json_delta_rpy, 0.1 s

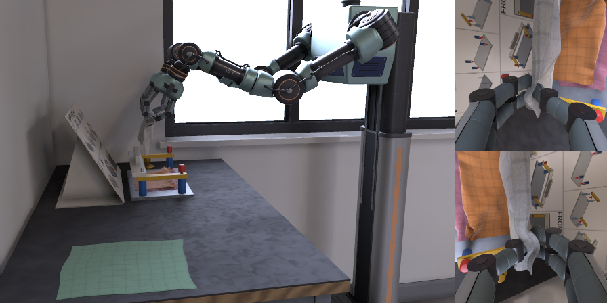R 755 -74 238, 48 19 -85, 87 2 50, 0, tips 0 -7 147, 12 7 148, -12 7 148. L 752 95 239, 49 -16 -85, -87 -2 -50, 0, tips 0 7 146, 12 -5 147, -12 -7 147. Base. Camera 831 1591 426, -21 -96 -19, -98 21 1

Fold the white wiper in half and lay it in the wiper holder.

{"right": {"position": {"x": 8.8, "y": 0.7, "z": -1.3}, "rotation": {"roll": -0.1, "pitch": -1.7, "yaw": 0.0}}, "left": {"position": {"x": 9.1, "y": -0.3, "z": -0.5}, "rotation": {"roll": 0.2, "pitch": -1.6, "yaw": -0.1}}}
